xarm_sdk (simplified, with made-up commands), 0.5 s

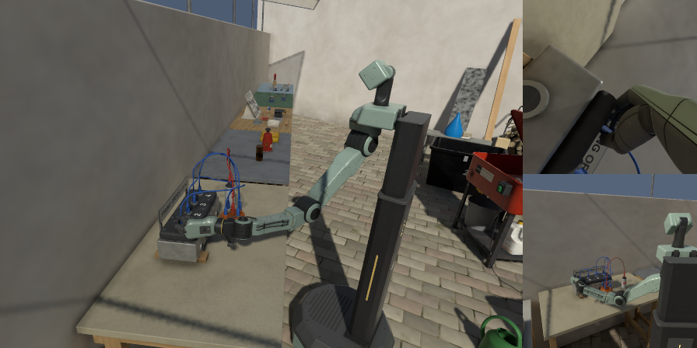R 539 696 182, 98 -20 -3, 20 98 1, 13, tips 20 39 149, 32 71 151, 8 70 150, -14 52 67. Base. Camera -307 1398 870, 51 -76 -40, -82 -57 4
arm.set_servo_cartesian([539.4, 696.4, 181.7, 155.0, 88.0, 143.7])
arm.set_gripper_position(92)
arm.move_thumb(19.8, 39.0, 149.2)
arm.move_index(32.4, 70.7, 150.7)
arm.move_middle(8.2, 70.5, 149.9)
arm.move_ring(-13.6, 51.5, 67.1)
base.move(0.0, 0.0, 0.0)

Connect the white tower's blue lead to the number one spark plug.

arm.set_servo_cartesian([468.2, 706.7, 228.4, 156.8, 88.0, 145.5])
arm.set_gripper_position(196)
arm.move_thumb(19.8, 33.4, 148.6)
arm.move_index(31.5, 79.1, 150.3)
arm.move_middle(8.3, 79.1, 149.5)
arm.move_ring(-13.6, 50.5, 73.1)
base.move(-0.1, 0.0, 0.0)
